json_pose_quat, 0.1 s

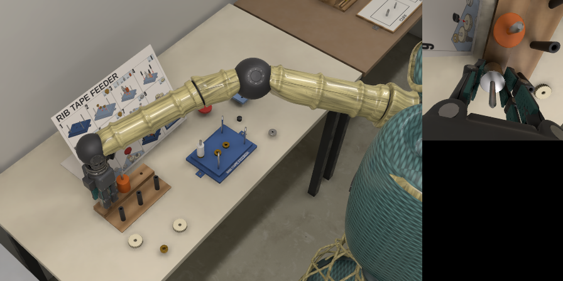R 859 314 69, 0 0 -100, -97 23 0, 38. Base. Camera 154 985 1486, 28 -56 -78, -89 -46 0
{"arm": {"position": [0.859, 0.314, 0.069], "rotation": [0.001, 0.621, -0.784, 0.000], "gripper": 0.038}, "base": [0.000, 0.000, 0.000]}

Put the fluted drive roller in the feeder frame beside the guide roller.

{"arm": {"position": [0.858, 0.312, 0.103], "rotation": [0.000, 0.621, -0.784, 0.001], "gripper": 0.024}}
